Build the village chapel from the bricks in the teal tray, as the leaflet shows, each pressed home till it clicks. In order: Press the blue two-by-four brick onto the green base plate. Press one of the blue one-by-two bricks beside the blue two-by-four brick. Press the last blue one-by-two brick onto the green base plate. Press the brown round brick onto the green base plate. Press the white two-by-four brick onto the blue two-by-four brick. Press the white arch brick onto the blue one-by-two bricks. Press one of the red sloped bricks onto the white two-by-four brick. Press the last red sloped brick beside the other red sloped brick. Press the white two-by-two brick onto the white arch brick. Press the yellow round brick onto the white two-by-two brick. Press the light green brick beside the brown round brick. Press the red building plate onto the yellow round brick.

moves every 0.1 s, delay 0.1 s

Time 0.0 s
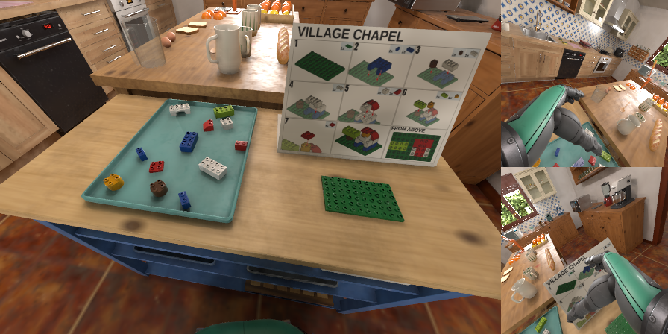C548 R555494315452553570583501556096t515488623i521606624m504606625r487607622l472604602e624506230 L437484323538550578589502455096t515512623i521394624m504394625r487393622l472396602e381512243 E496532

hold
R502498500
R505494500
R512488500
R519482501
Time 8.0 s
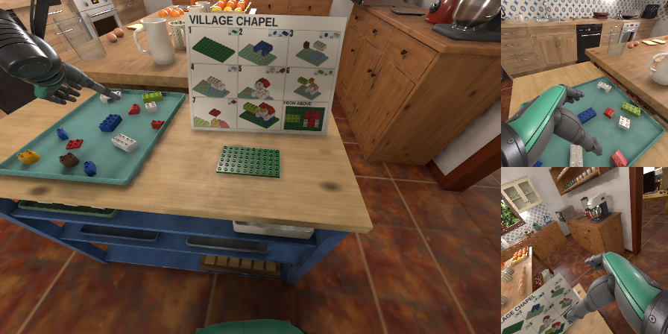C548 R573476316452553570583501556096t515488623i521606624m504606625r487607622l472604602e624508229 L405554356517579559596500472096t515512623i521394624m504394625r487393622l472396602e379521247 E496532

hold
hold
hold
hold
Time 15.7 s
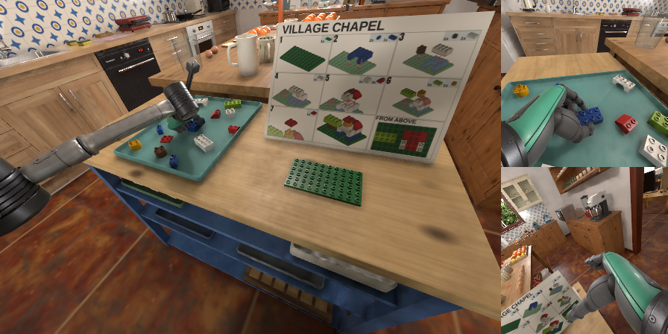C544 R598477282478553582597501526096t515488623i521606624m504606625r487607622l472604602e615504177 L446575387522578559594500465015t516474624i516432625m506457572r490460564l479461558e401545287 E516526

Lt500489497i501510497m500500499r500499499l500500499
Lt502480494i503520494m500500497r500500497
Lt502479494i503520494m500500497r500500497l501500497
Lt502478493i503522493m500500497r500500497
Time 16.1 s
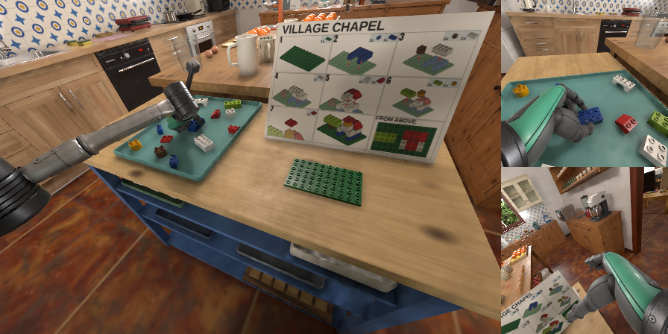C544 R598477282478553582597501526096t515488623i521606624m504606625r487607622l472604602e615504177 L446575387522578559594500465013t515473624i516432625m506457571r490460563l479461557e401545287 E516526

Lm500500497r500500497l501499498
Lm500500497r500500497l500500498
Lm500500497r500500497l500500498
hold
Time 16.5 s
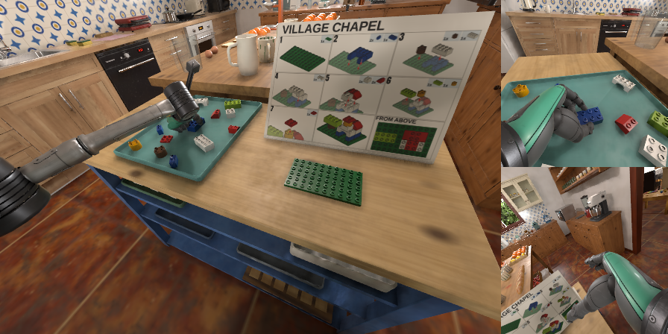C544 R598477282478553582597501526096t515488623i521606624m504606625r487607622l472604602e615504177 L446575387522578559594500465013t515473624i516433625m506457567r490460560l479460554e401545287 E516526

L500499499m500500497r500499498l500499498
L501496499500501500500
L502491498500502500500
L507484495500505500500m500499499r499499499l500499499
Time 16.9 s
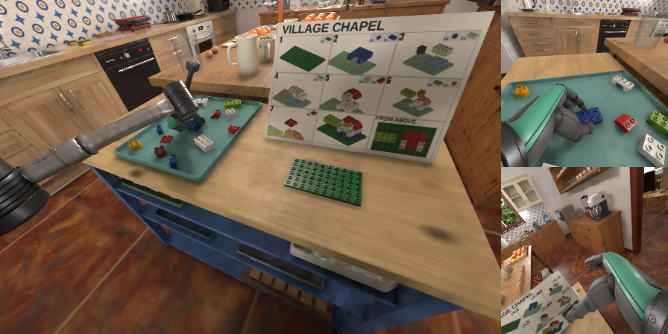C544 R598477282478553582597501526096t515488623i521606624m504606625r487607622l472604602e615504177 L446574387523578559593500464013t515473624i515433625m506457564r490459558l479460552e401544287 E516526

L512479491500509500500
L521477485500513500500
L528478480500516500500m500499499r500499499l500499499
L533482477500517500500
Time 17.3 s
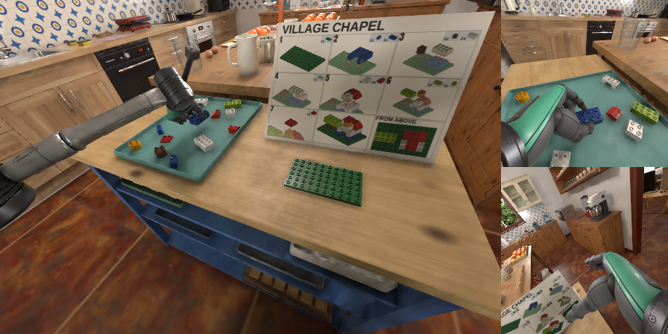C544 R598477282478553582597501526096t515488623i521606624m504606625r487607622l472604602e615504177 L454566382531578555587500450014t515473624i515433625m506456563r490459557l478459552e399542286 E516526

L536485475500518500500
L538488474500519499500
L539491473499519499500
L539493473499519500500
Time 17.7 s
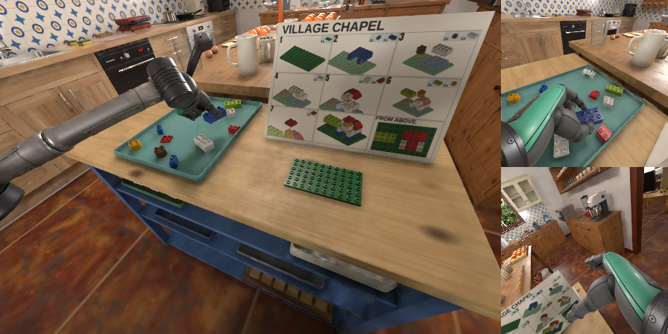C544 R598477282478553582597501526096t515488623i521606624m504606625r487607622l472604602e615504177 L470560370545578544570500429014t515473624i515433625m506455562r490458556l478458551e397540284 E516526

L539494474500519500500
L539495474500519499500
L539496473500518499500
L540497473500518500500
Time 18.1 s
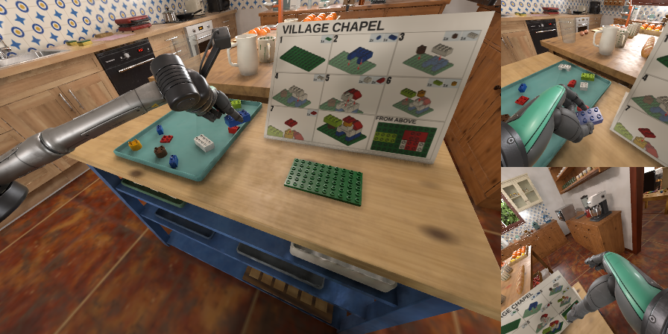C544 R598477282478553582597501526096t515488623i521606624m504606625r487607622l472604602e615504177 L487557358555578530547500412014t515473624i515433625m506455562r490458556l478458551e397541285 E516526

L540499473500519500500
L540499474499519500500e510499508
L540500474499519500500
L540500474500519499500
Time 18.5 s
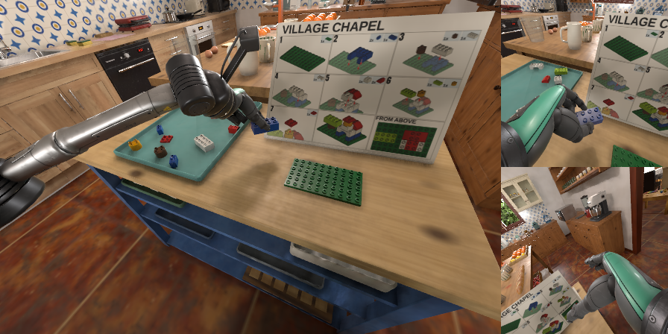C544 R598477282478553582597501526096t515488623i521606624m504606625r487607622l472604602e615504177 L505557346561578513521500402014t515473624i515433625m506455562r490458556l478458551e401541288 E516526

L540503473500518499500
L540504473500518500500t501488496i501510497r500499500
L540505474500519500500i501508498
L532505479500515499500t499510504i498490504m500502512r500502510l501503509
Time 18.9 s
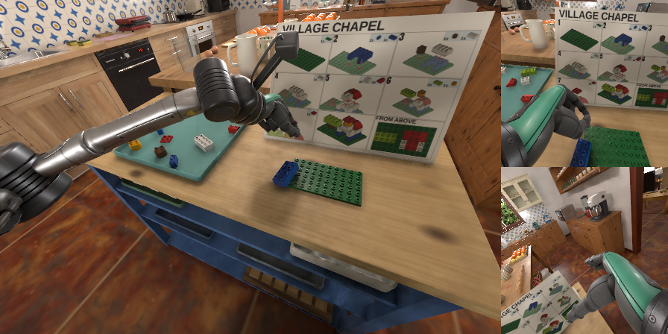C544 R598477282478553582597501526096t515488623i521606624m504606625r487607622l472604602e615504177 L523559333562578496494500400000t516458620i517448621m506455562r490457556l478458551e409543292 E516526

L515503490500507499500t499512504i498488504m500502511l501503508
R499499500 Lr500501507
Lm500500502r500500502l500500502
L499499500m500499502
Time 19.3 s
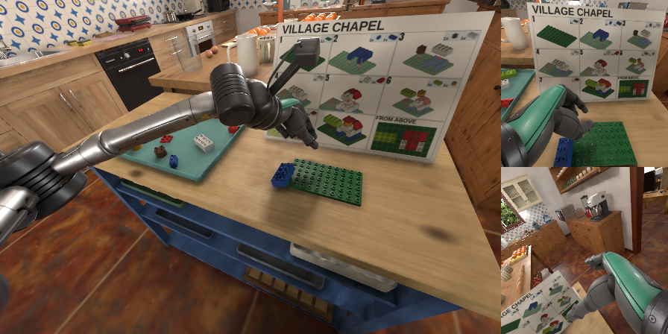C544 R598477282478553582597501526096t515488623i521606624m504606625r487607622l472604602e615504177 L529560329562578490484500401007t515469624i515436625m507457573r490460565l479461559e413544294 E516526

hold
L499499500500501500500t500504500i500496500
L495498499500502499500t500510500i500491500
L488496499500505498500t500514500i500486500
L477497498499509496500t500517500i500484500
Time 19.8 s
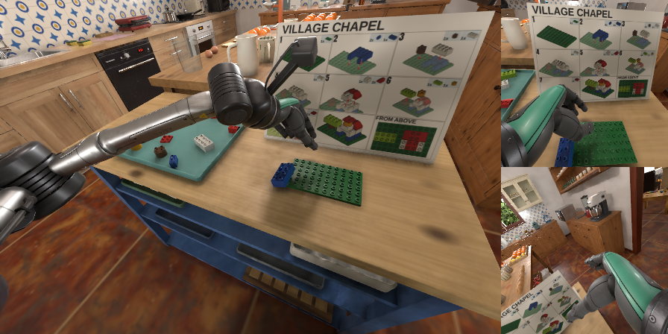C544 R598477282478553582597501526096t515488623i521606624m504606625r487607622l472604602e615504177 L528559329562577489482500402015t515474624i515432625m507456575r490460566l479461559e412544294 E516526

L468501496498513495500t500517500i500483500
L462509495497515494500t500515500i500486500
L462514496497515493500
L470517497498514494500
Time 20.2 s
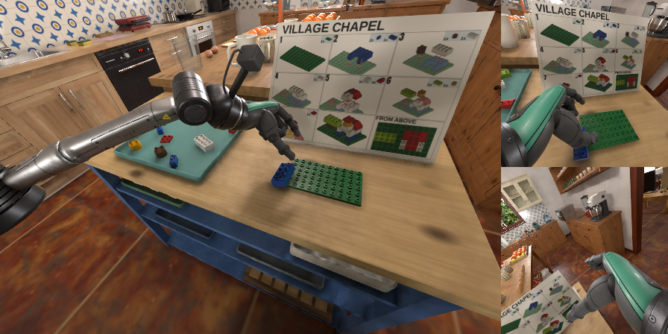C544 R598477282478553582597501526096t515488623i521606624m504606625r487607622l472604602e615504177 L516560327564573476466499406046t515495624i515411625m507456575r490460566l479461559e398544285 E516526

L479515498498511495500
L489511499498506497500
L495506500499503499500
hold
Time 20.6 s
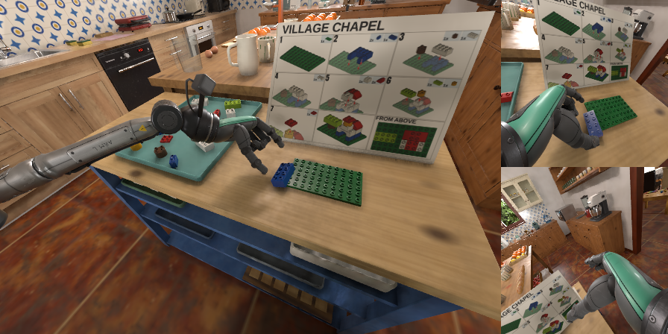C544 R598477282478553582597501526096t515488623i521606624m504606625r487607622l472604602e615504177 L506566326565567464452500412052t515500624i515407625m507456575r490460566l479461559e391545277 E516526

hold
L500500500
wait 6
L503502498
L507505496
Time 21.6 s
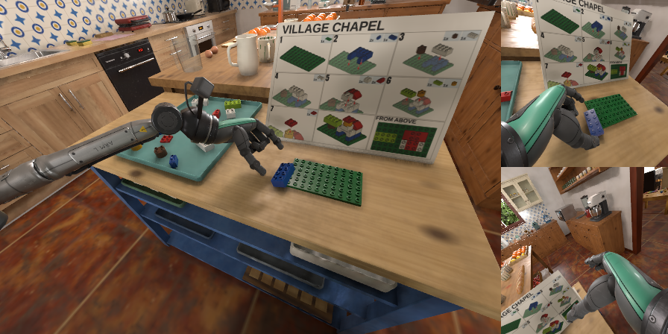C544 R598477282478553582597501526096t515488623i521606624m504606625r487607622l472604602e615504177 L506567326564567463450500413052t515500624i515407625m507456575r490460566l479461559e391545277 E516526

L511510494
L512513493
L509515494
L505515496t500496500i500503500
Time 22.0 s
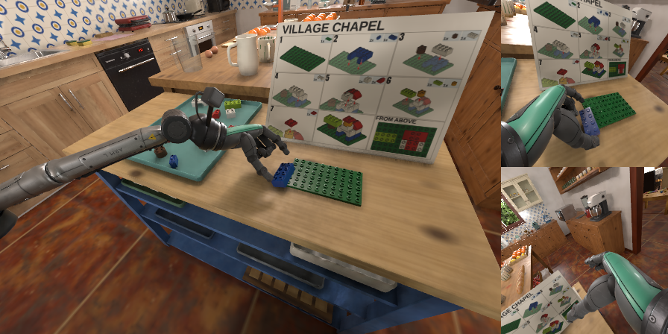C544 R598477282478553582597501526096t515488623i521606624m504606625r487607622l472604602e615504177 L510571324564567463450500413052t515500624i515407625m507456575r490460566l479461559e392547279 E516526

L502511498
L501507499t501486500i501514500m500500498r500500498l500500499
L500503500t500498500i500501500m500501500r500500501l501500500
Lt500501500i500499500r500500501
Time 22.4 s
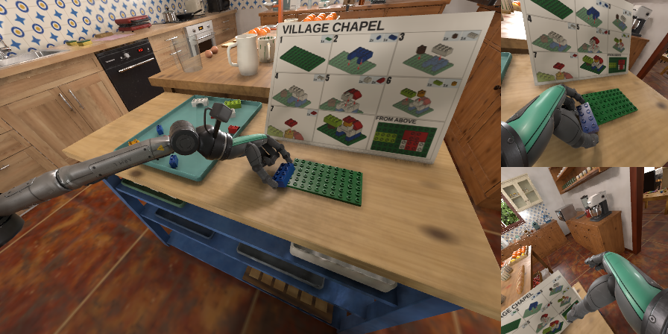C544 R598477282478553582597501526096t515488623i521606624m504606625r487607622l472604602e615504177 L511576323564567463450500413043t515493624i516414626m507456574r490460565l478461559e393549279 E516526

Li499497500m500500501l500500501
Lt500497500i500503500
Lt500495500i500504500
Li500504500
Lt500499500i500501500
Lt501488499i501513499m500500498r500500498l500500498
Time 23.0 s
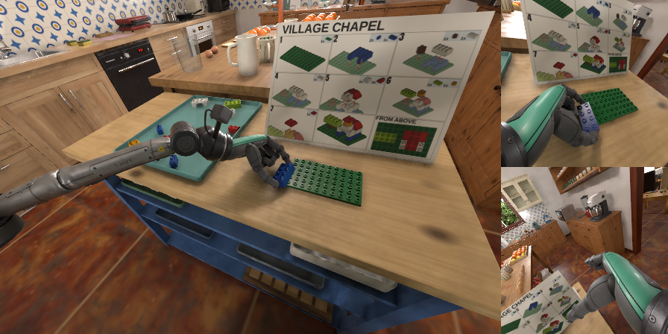C544 R598477282478553582597501526096t515488623i521606624m504606625r487607622l472604602e615504177 L511576323564567463450500413040t515491624i515415625m507456575r490460566l478461560e393549279 E516526

Lt501476497i502524497m500500497r500500497l501500497
Lt502468494i503532494m500500497r500500497
Lm500500497r500500497l501499497
Lt503467493i503533493m500500497r500500497
Lm500500497r500500497l500500498
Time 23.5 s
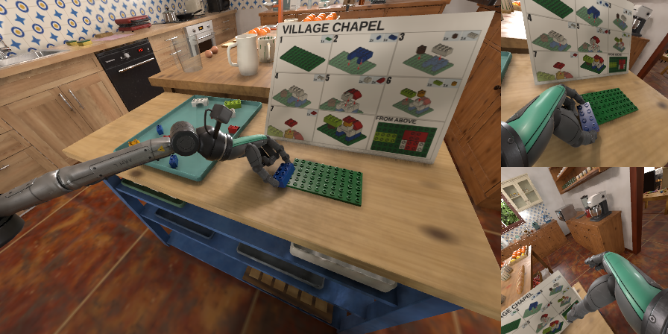C544 R598477282478553582597501526096t515488623i521606624m504606625r487607622l472604602e615504177 L511576323564567463450500413037t515489624i516417625m507456570r490460562l479460556e393549279 E516526

Li502532493m500500497r500500497l500500498
Lt502471495i502529495m500500497l500500498e499496500
Lt502474496i502526496m500500497r500499497l500499498e498489502
Lt501477497i502523497m500500497l500499498e498483503
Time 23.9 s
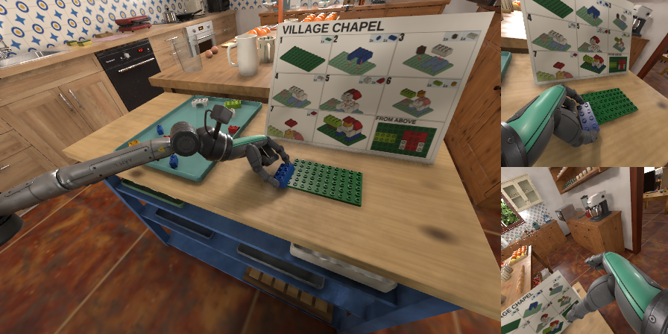C544 R598477282478553582597501526096t515488623i521606624m504606625r487607622l472604602e615504177 L511576323564567463450500413037t515489624i515417625m507456566r490460559l479460553e393549279 E516526

Lt501480497i502521497m500500497e498481503
Lt501481498i502519498m500499498r499499499l500499499e499480503
Li502520498l500499499e500481503
Lt501475496i502525496r500499499e499481502
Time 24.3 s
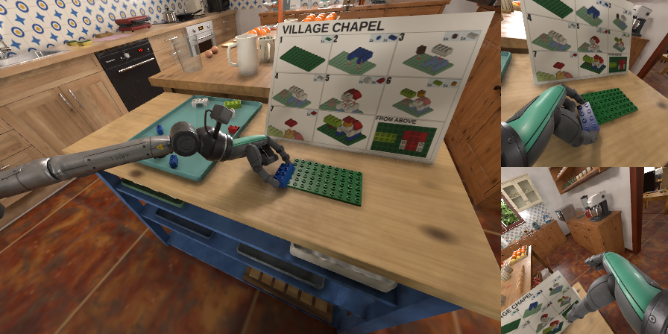C544 R598477282478553582597501526096t515488623i521606624m504606625r487607622l472604602e615504177 L511576323564567463451500413038t515490624i516417625m507456563r490459557l478459551e393541280 E516526

L500500500t502469494i502530494r500498499e501481503
Lt502468494i502532494e502481503
Le502481502
Lt502469494i503530494e504481503
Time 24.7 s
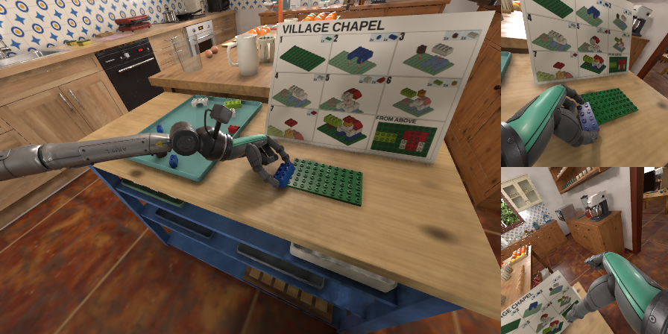C544 R598477282478553582597501526096t515488623i521606624m504606625r487607622l472604602e615504177 L511576323565567463451500413038t515489624i515417625m507455563r490457556l478458551e393533281 E516526

L500500499t502470495i503529495e503480502
Lt502472495i503527495e504481502
Lt502473495e505481502
L500500500t502474496i503525496
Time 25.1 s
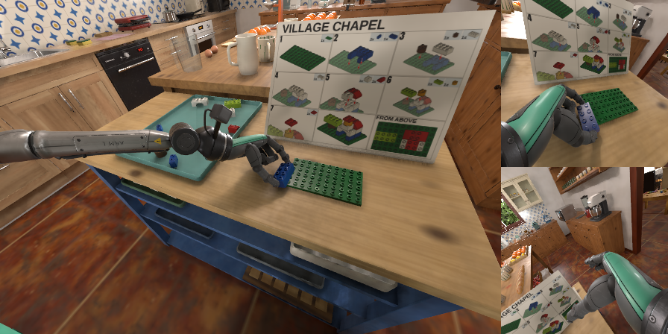C544 R598476282478553582597501526096t515488623i521606624m504606625r487607622l472604602e615504176 L511576322565567463451500413038t515489624i515417625m507455563r490457556l478458551e394524282 E516526

Lt501475496e501493500
Li502524496
hold
hold
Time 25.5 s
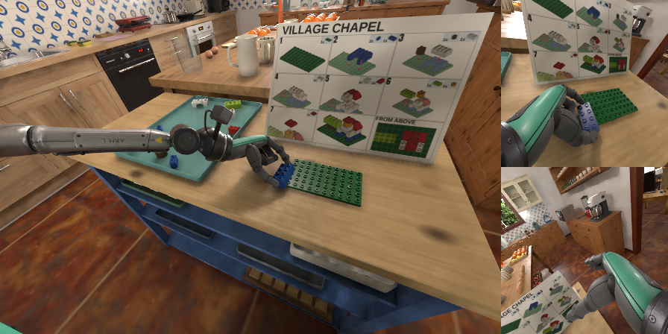C544 R598477282478553582597501526096t515488623i521606624m504606625r487607622l472604602e615504177 L511576323565567463451500413038t515489624i515417625m507455563r490457556l478458551e396521283 E516526

L500497500500499500500
L500494500500498500500e499494498
L501490499501494501500e500488497
L502487498501491502500e502480496
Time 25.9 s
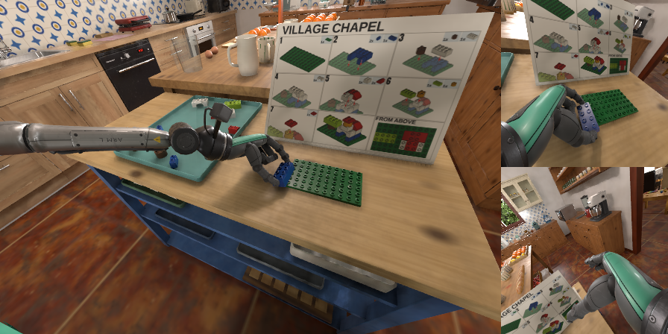C544 R598477282478553582597501526096t515488623i521606624m504606625r487607622l472604602e615504177 L511575323565567465453500412038t515489624i515417625m507455563r490457556l478458551e396520282 E516526

L504487497501489503500e503480497
L505488497501488503500e501491498
L506488498501486503500e501500501
L508489498501483504500
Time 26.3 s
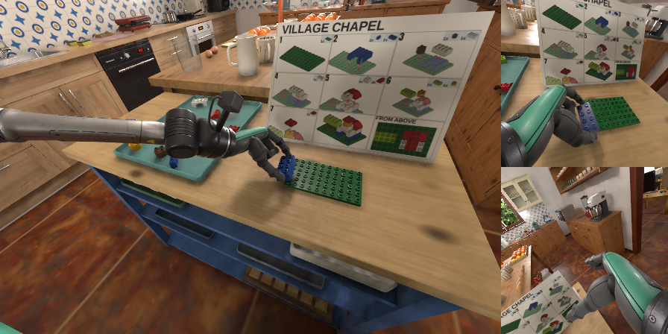C544 R598477282478553582597501526096t515488623i521606624m504606625r487607622l472604602e615504177 L513569322567571477468500405038t515489624i515417625m507455563r490457556l478458551e396513281 E516526

L511487498501481504500
L513489497500481504500
L514491497500481503500
L515493496500481504500
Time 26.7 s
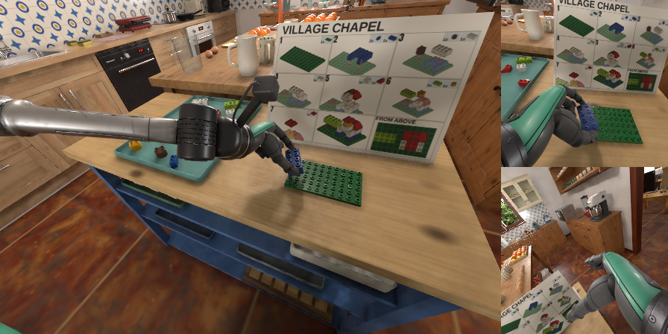C544 R598477282478553582597501526096t515488623i521606624m504606625r487607622l472604602e615504177 L518565322566575497496499400038t515489624i515417625m507455563r490457556l478458551e401513285 E516526

L516494496500482504500e539481516
L516495496500482504500e542480514
L516495496499481505500e546481512
L517497497498481505500e548484510
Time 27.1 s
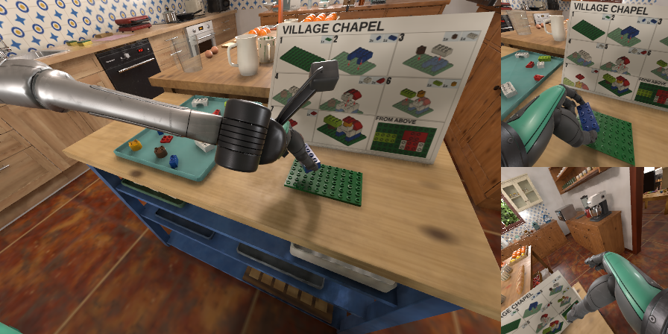C544 R598477282478553582597501525096t515488623i521606624m504606625r487607622l472604602e615504177 L524563321561578514523500403038t515489624i515417625m507455563r490457556l478458551e416505292 E516526

L517497497498481504500
L517498497498482504500
L517499497498482504500
L517500497498481504500
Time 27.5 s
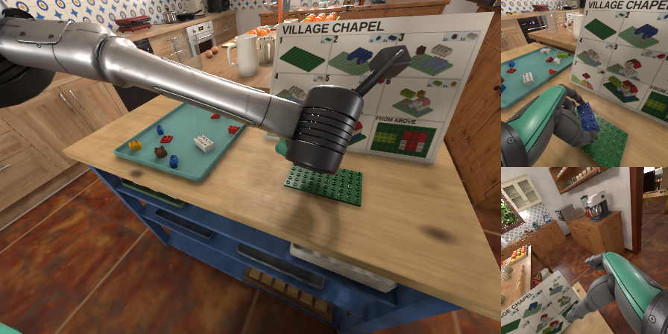C544 R598477282478553582597501525096t515488623i521606624m504606625r487607622l472604602e615504177 L531562320550582527549499413038t515489624i515417625m507455563r490457556l478458551e437500295 E516526

L517501497498481504500
L517502497497482503500
L516503498497482503500
L516504498497482503500
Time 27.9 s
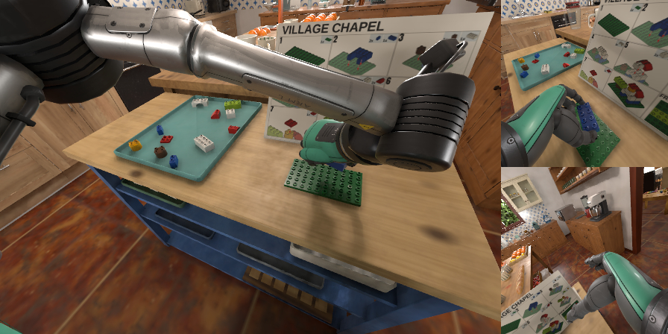C544 R598477282478553582597501525096t515488623i521606624m504606625r487607622l472604602e615504177 L538563320536586536572499430038t515489624i515417625m507455563r490457556l478458551e456500294 E516526

L514507498497482503500
L512509498497483502500e532517496
L509511499497486501500e523524500
L505511499498490501500e515521501
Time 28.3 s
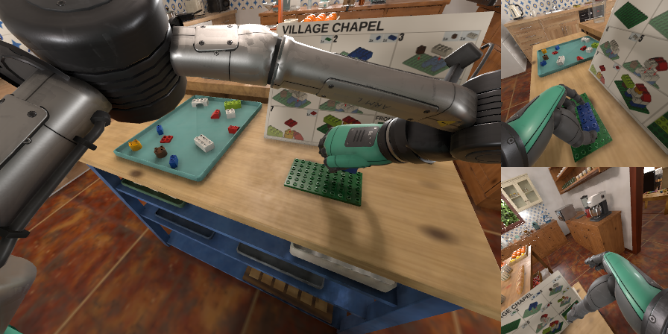C544 R598477282478553582597501525096t515488623i521606624m504606625r487607622l472604602e615504177 L543566319523589540587499452038t515489624i515417625m507455563r490457556l478458551e472505292 E516526

L502509500499494500500e509515501
L501505500500497500500e503512502
L500503500e501508502
hold
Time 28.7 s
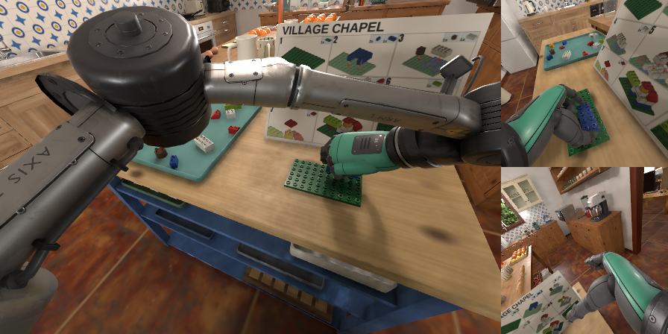C544 R598477282478553582597501526096t515488623i521606624m504606625r487607622l472604602e615504177 L544570319519590540591499459038t515489624i515417625m507455563r490457556l478458551e477513293 E516526

hold
hold
L500499499
hold
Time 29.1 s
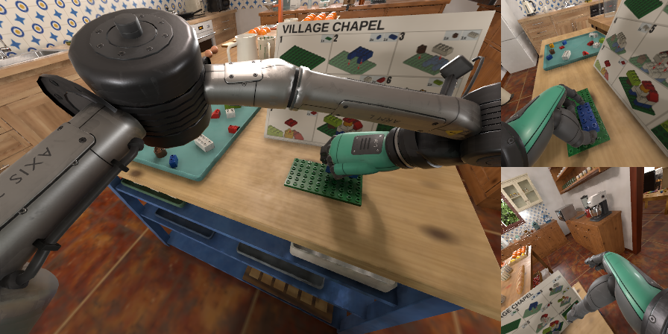C544 R598476282478553582597501526096t515488623i521606624m504606625r487607622l472604602e615504177 L544570319519590540591499459038t515489624i515417625m507455563r490457556l478458551e476514293 E516526

hold
L500503500
L501506500499501500500e499510503
L501508500e499514504
L500507501e500512503
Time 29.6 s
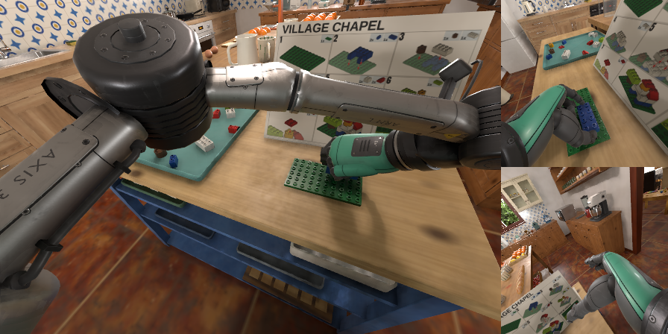C544 R598476282478553582597501526096t515488623i521606624m504606625r487607622l472604602e615504177 L544571319519590540591499458038t515489624i515417625m507455563r490457556l478458551e476516293 E516526

L500506500e500510502
L500505500e500509502
L500504499e502508501
L501503499e501509501
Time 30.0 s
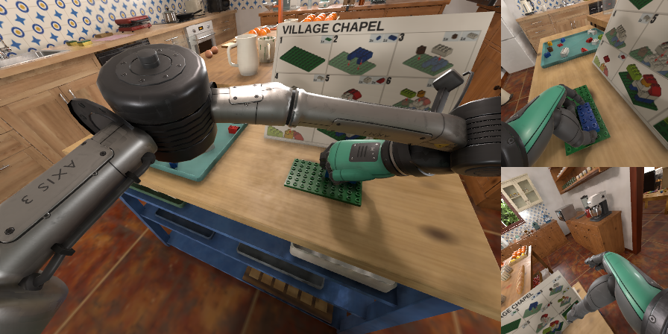C544 R598477282478553582597501526096t515488623i521606624m504606625r487607622l472604602e615504177 L544574319519590539591499458038t515489624i515417625m507455563r490457556l478458551e476520294 E516526

L500501499
L498502499t500476496
L498502500
L498502502
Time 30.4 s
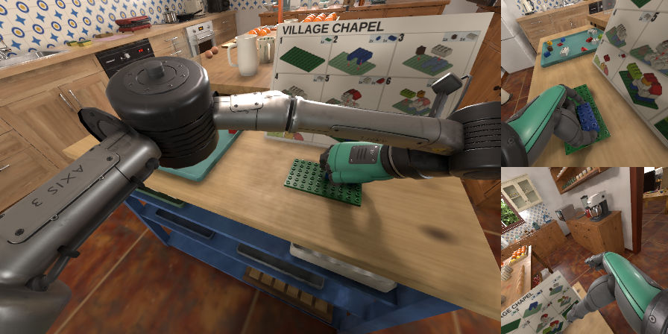C544 R598477282478553582597501526096t515488623i521606624m504606625r487607622l472604602e615504177 L544575319519590540591499458038t515490624i515417625m507455563r490457556l478458551e476523295 E516526

L500502502i502523497
L501503502
L501504500
L500506499t501475496i502524496
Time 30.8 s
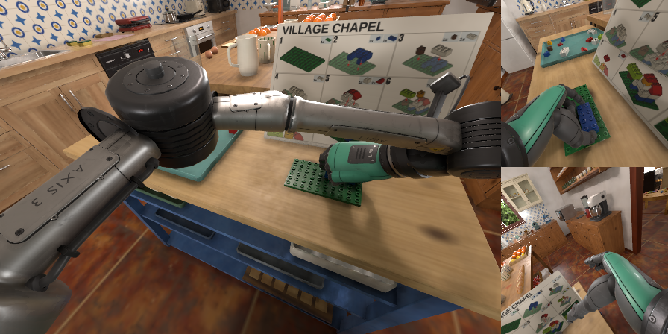C544 R598477282478553582597501526096t515488623i521606624m504606625r487607622l472604602e615504177 L544575319519590540591499458038t514490624i515417625m507455563r490457556l478458551e476523295 E516526

Lt501474496i502526496
Lt501473496
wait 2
L500502500
L500500501
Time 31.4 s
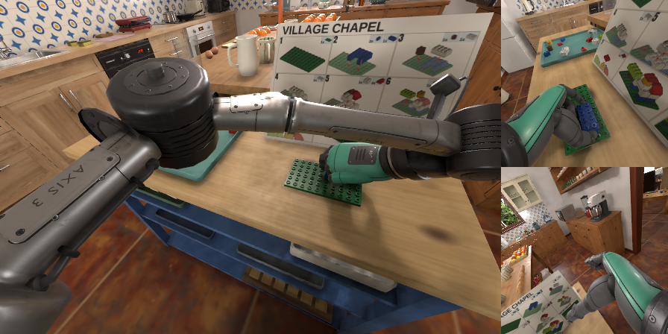C544 R598477282478553582597501526096t515488623i521606624m504606625r487607622l472604602e615504177 L544575319519590540591499458038t515489624i516417625m507455563r490457556l478458551e476523295 E516526

L500500501
L500500501500499500500
L501500500
L501501499
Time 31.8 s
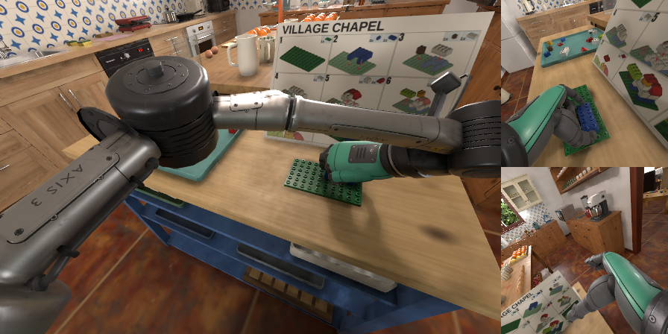C544 R598477282478553582597501526096t515488623i521606624m504606625r487607622l472604602e615504177 L544575319519590540591499459038t514489624i515417625m507455563r490457556l478458551e476522295 E516526

L500501498
L498501499
L497501501
L498501502
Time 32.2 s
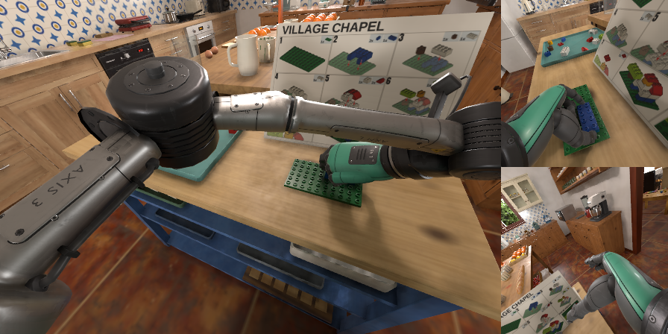C544 R598477282478553582597501526096t515488623i521606624m504606625r487607622l472604602e615504177 L544575319519590540591499459038t514489624i515417625m507455563r490457556l478458551e476523295 E516526

L500502502
L501502502
L501504501t503474496
L500505500
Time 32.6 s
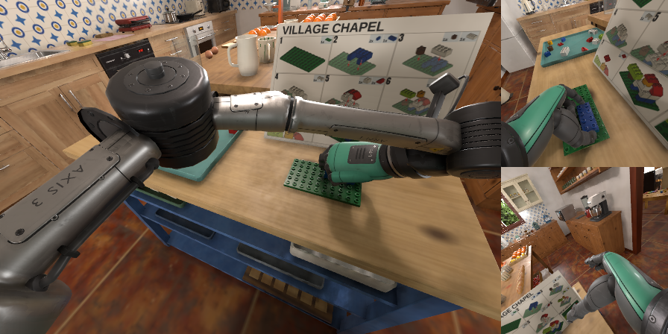C544 R598477282478553582597501526096t515488623i521606624m504606625r487607622l472604602e615504177 L544575320519590540591499459038t514489624i515417625m507455563r490457556l478458551e476523295 E516526

L500505500
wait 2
L501503501t501486499i501514499
L501501501t499500500i500501500
L500500501t500501500i500499500
L500500500t500502500i500499500
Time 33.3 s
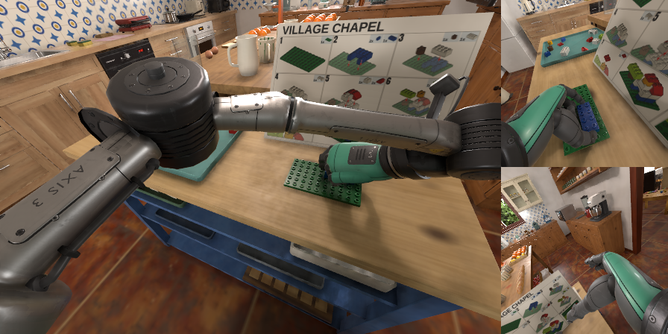C544 R598477282478553582597501526096t515488623i521606624m504606625r487607622l472604602e615504177 L544575319519590540591499459039t515490624i516416625m507455563r490457556l478458551e476523295 E516526

L500499500t500502500i500499500
L500498500t500502500i500498500
L500492500t500504500i500496500m500501504r500502503l500501503
L500486500t500499500i499501500m500501511r500503510l501503509
